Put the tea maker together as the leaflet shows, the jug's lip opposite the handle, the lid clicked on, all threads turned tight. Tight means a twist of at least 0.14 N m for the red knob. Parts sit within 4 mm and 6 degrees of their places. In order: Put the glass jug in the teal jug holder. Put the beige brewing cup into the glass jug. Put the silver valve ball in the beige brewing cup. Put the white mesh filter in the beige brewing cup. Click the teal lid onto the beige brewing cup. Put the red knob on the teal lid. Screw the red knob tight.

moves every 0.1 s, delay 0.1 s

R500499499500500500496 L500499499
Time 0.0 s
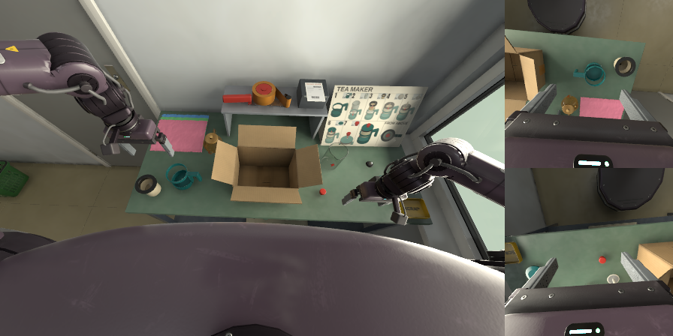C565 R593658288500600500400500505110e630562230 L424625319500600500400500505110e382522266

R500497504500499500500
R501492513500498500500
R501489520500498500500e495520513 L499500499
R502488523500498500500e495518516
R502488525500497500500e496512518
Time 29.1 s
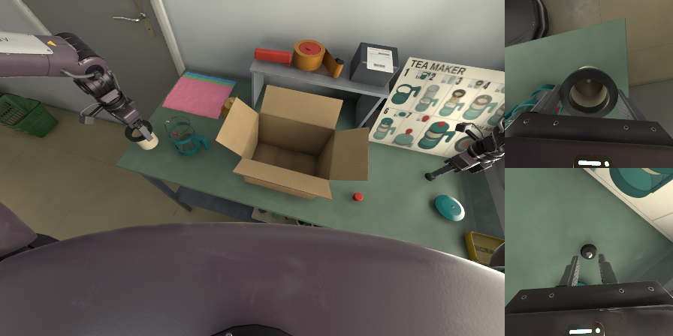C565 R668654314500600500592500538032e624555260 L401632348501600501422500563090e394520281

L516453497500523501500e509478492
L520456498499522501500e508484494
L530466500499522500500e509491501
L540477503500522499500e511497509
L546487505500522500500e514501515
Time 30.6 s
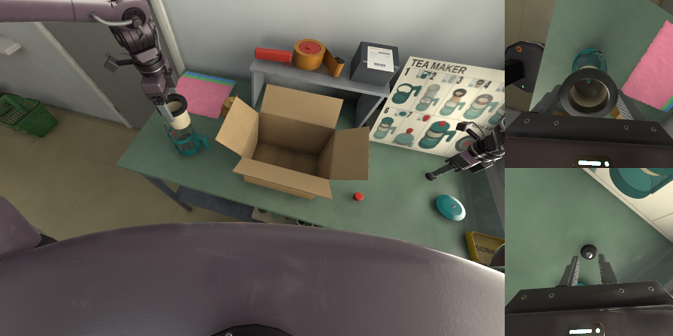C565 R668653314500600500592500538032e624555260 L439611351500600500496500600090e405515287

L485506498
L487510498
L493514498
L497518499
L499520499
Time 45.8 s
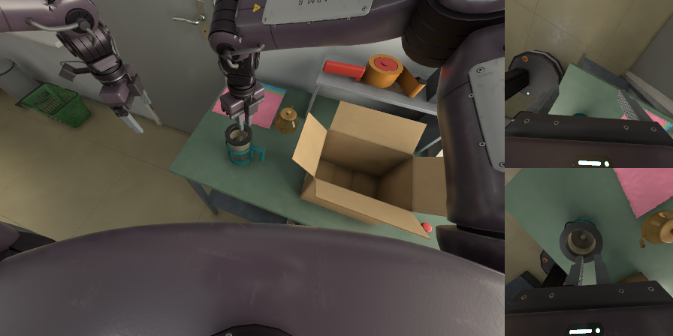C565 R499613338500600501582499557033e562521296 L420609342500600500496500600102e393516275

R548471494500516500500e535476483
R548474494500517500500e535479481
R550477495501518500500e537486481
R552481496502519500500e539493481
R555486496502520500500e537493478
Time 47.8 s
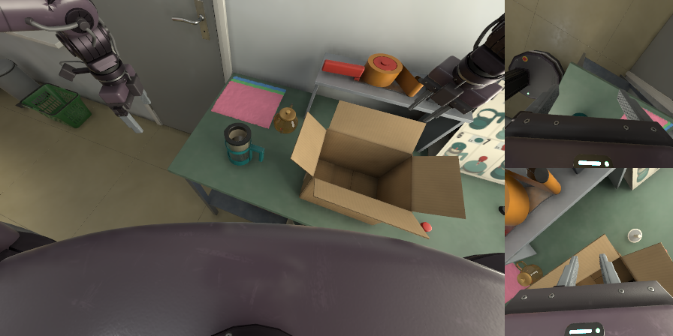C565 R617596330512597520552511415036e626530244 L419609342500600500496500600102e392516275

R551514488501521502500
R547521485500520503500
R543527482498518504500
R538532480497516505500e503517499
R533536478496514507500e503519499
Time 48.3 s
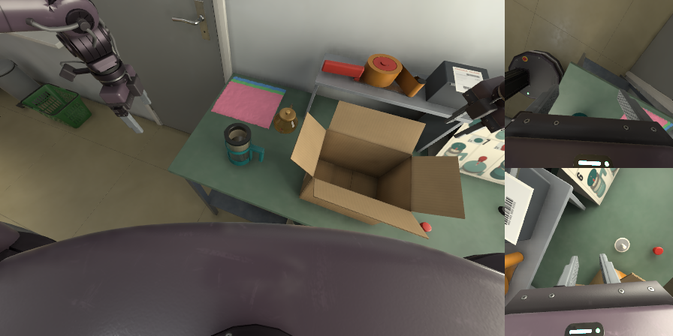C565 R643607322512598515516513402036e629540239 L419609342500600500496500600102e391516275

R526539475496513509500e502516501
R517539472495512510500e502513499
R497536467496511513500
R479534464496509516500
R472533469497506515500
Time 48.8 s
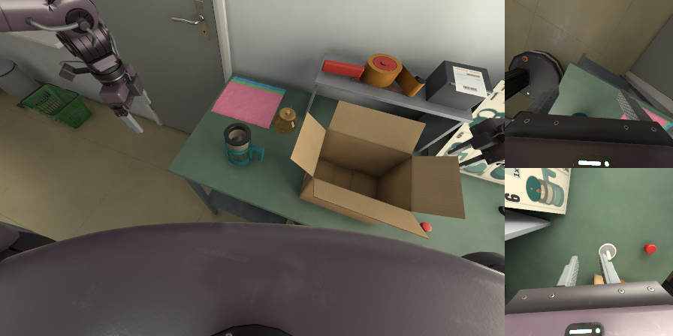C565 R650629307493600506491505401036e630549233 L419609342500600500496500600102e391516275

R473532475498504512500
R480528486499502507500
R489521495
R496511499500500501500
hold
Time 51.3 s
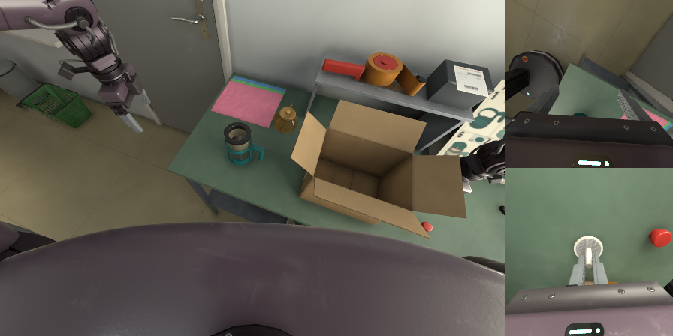C565 R639653300478598503487500401011e631551235 L419608342500600500496500600102e392516275

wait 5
R499499498
hold
hold
hold
R501487499
R505475499
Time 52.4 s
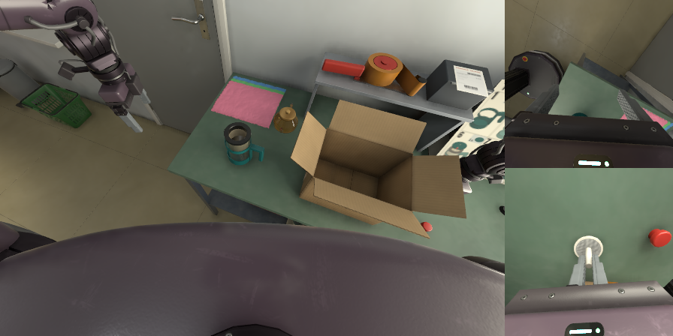C565 R639652299478598503487500401011e631551234 L419608342500600500496500600102e392516275

R509468503501500499500
R513464508502500496500
R519461517503500492500
R523459525503500489500
R519457530504500488500
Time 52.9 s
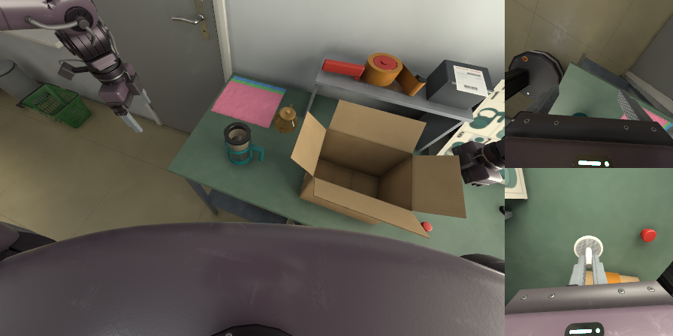C564 R647634305487599507487505401011e631550234 L419608342500600500496500600102e392516275

R512456531505499488500
R501457528505498490500
R491458525505498493500e496481511
R482459524505497494500e496476509
R476456525506497494500e495475509
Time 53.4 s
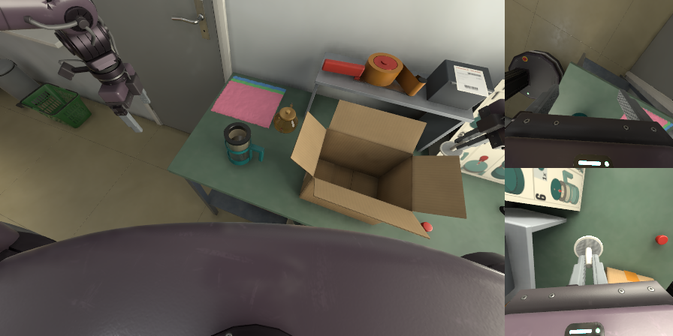C565 R649611321504599515491516402011e629541239 L419608342500600500496500600102e391516275

R470459523505496496500e494476510
R466462521504496497500e492475512
R460467518503496498500e491474513
R454473515502495500500e490476514
R449480510500495502500e489479516
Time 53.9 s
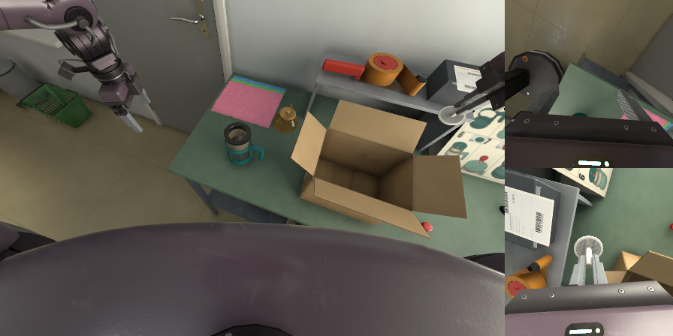C565 R631591333509597524500524403011e626529244 L419609342500600500496500600102e392516275

R446487506498496503500e489483517
R445493502497496504500e488484519
R444497500496496505500e487485519
R443499499495496505500e486487521
R443499498495496505500e485488522
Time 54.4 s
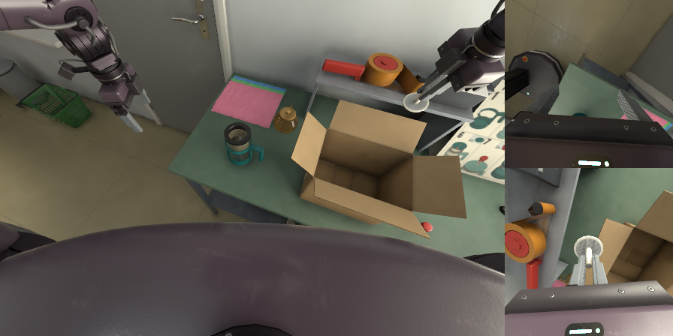C565 R601586336502598519506519402011e620520253 L419608342500600500496500600102e392516275

R443499498495496505500e482483520
R443499498496496505500e479482520
R443499498496496506500e479486522
R444499499495497506500e479491524
R444498499495496505500e477493525
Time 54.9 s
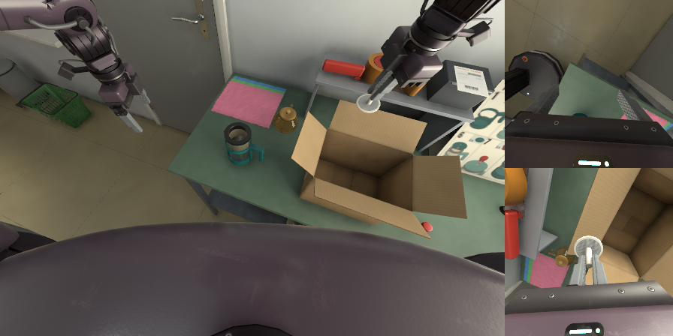C565 R570586336491599510512511401011e610513264 L419609342500600500496500600102e392516275

R444499499496496505500e476495525
R444499499496497505500e475497525
R444499498496497505500e474499525
R444502498496496505500e472501525
R446506499497497505500e471503525
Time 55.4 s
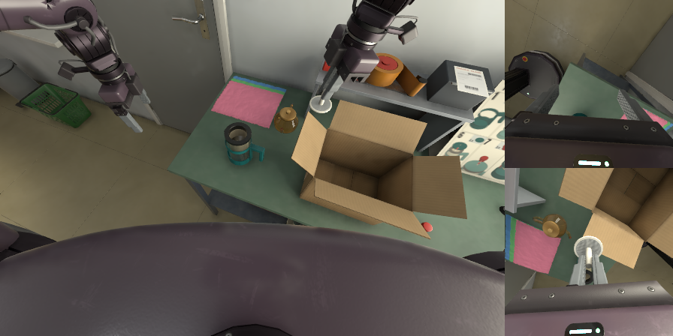C565 R539586336483599500518504402011e596511277 L419609342500600500496500600102e392516275

R447510499498498504500e470505524
R448513499498498503500
R449517500
R450520500
R451523499
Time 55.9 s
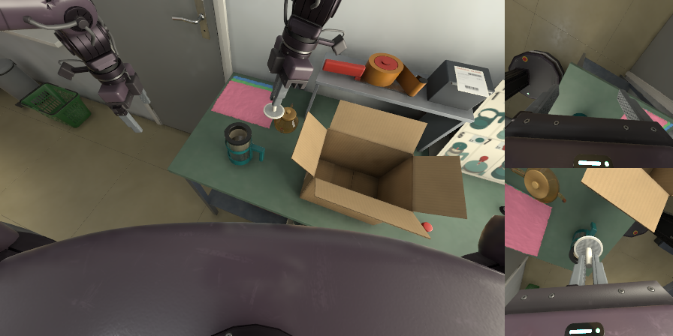C565 R509593337478598495521500402011e579515290 L419609342500600500496500600102e392516275

R452524500
R456525500
R460527500
R473526499
R488523499
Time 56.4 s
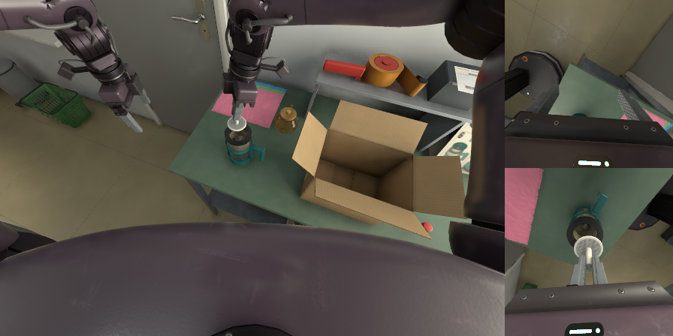C565 R485608337478598495521500402011e561524298 L419609342500600500496500600102e393516274

R499514499
R502505499
hold
hold
hold
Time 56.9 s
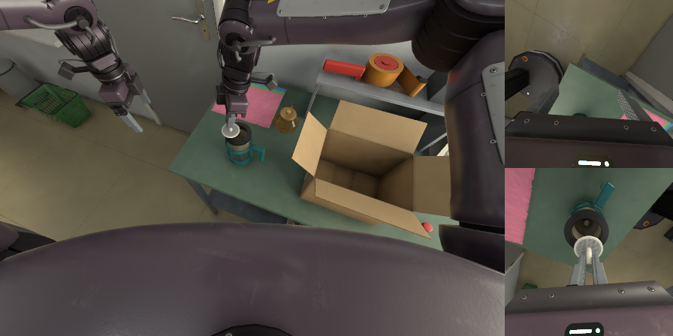C565 R483613337478597496521501402011e560526299 L419608342500600500496500600102e392516275

hold
R502499499
R503499499
hold
hold
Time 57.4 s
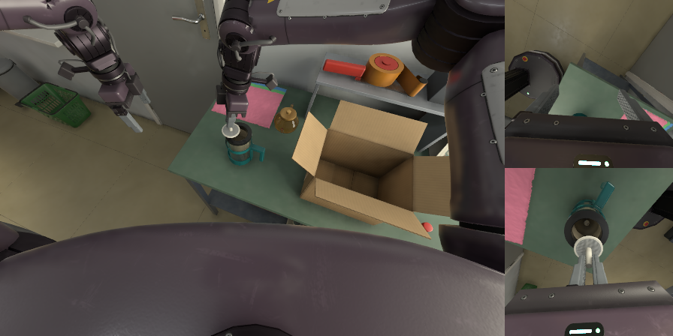C565 R483613337478597496521501402011e560526299 L419609342500600500496500600102e392516275

hold
R509501501
R516504503
R515508503499500501500
R510511501
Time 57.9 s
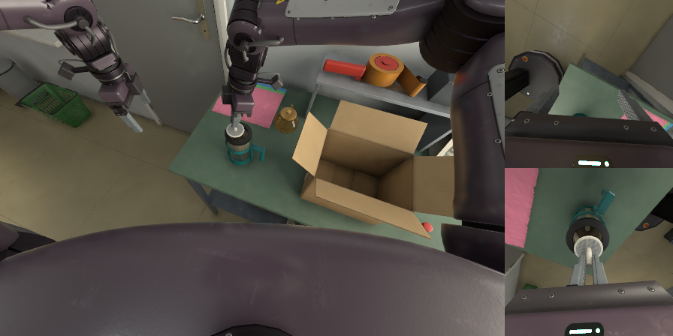C565 R488615339478597495521500402011e563527299 L419609342500600500496500600102e392516275

R505514500
R502516499
R500520498
R501524498
R502521499
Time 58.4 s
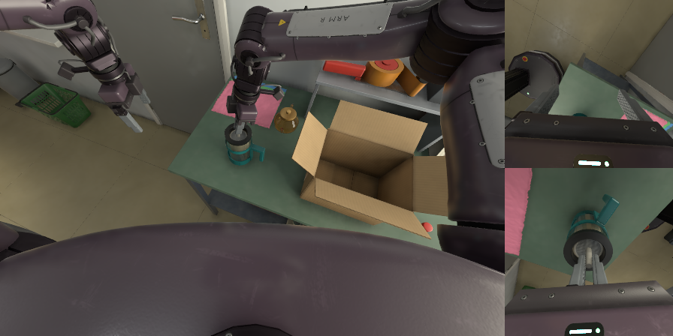C565 R489626339478597495521500402011e564533301 L419609342500600500496500600102e392516275

R501516499
R501512499
R501509498e494503501
R501505498
hold
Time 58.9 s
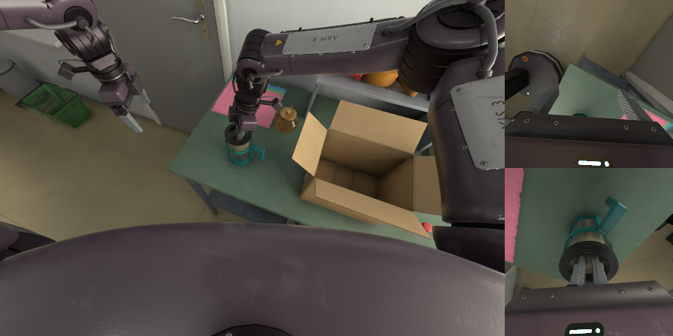C565 R489632339478597495521500402011e562536301 L419609342500600500496500600102e392516274

R501500499
hold
R501500499500500500510
R501500499500500500505
hold
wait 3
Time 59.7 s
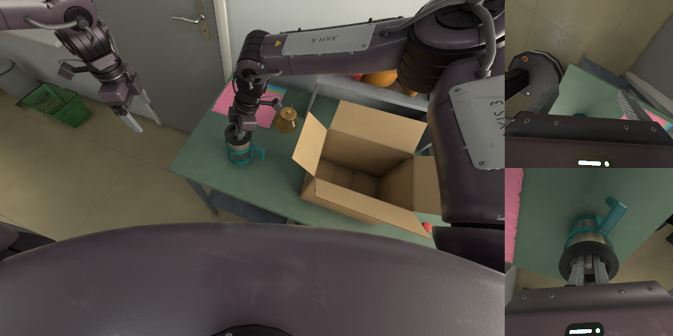C565 R489632339478597495521500402016e562536301 L419609342500600500496500600102e392516275

hold
hold
R503490499
R506479499
R508469500
R508463500
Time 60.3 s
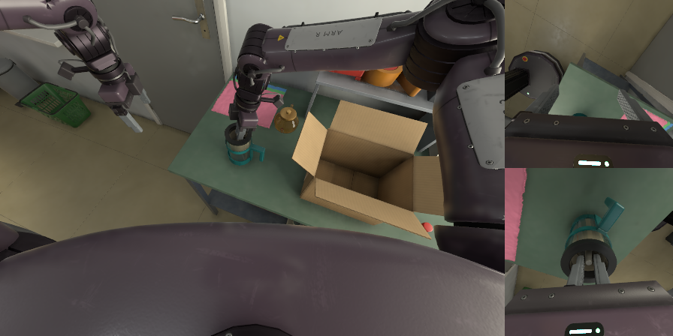C565 R490627339478597495521500402016e565532300 L419609342500600500496500600102e392516274

R506456500
R505453500
R503453499501500500500
R501457498e495477491
R501466498
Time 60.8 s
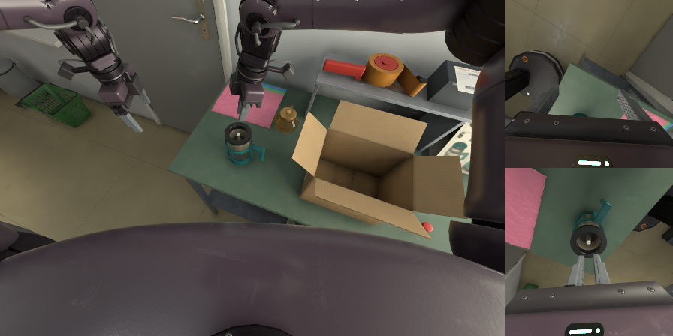C565 R492602340477597496521501402016e567519295 L419609342500600500496500600102e392516274

R501477499
R501489499
R501496499
hold
hold
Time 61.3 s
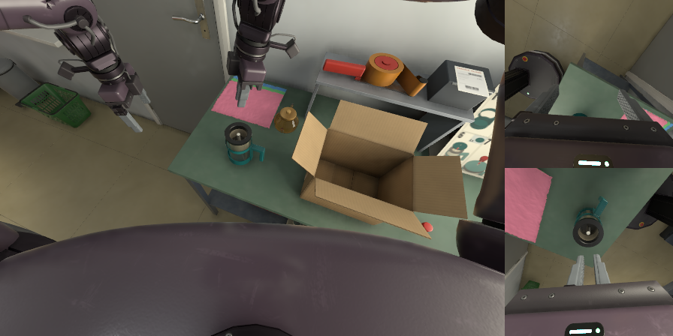C565 R492594340477597496521501402016e567516294 L419608342500600500496500600102e392516275

hold
hold
R501500498
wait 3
B499497496
B497488483
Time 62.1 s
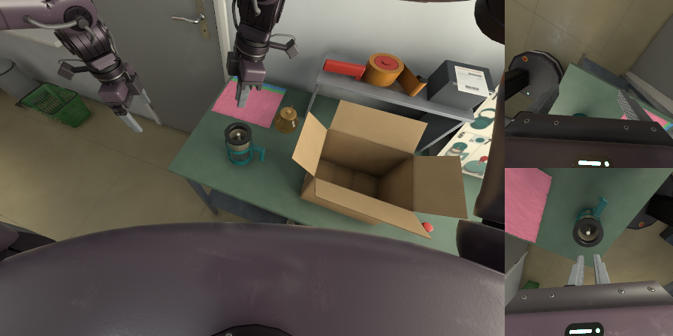C565 R492594339478597496521501402016e567516294 L420609342500600500496500600102e393516274

R502499498500500500500 B493476465
R507499498 B489466450
B487459441
B486458439
B488463446
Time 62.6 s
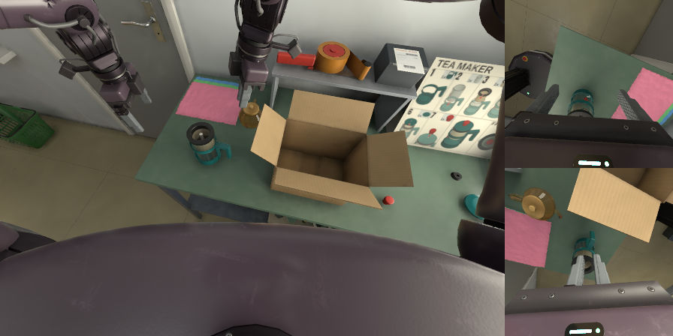C565 R493594339477597496521501402016e567516293 L420608341500600500496500600102e391515274

B491472458
B495483475
hold
hold
hold
